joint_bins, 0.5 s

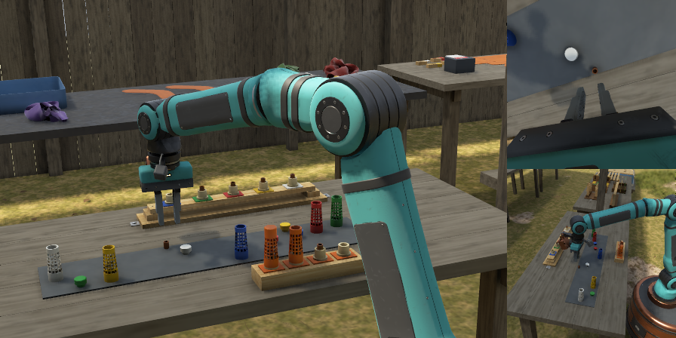R joints -27 14 91 0 75 27, 709 333 66, 0 0 -100, 0 100 0, 24. Camera -786 497 634, 93 -22 -30, -24 -97 -3

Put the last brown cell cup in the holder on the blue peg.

126 127 132 128 125 130 56
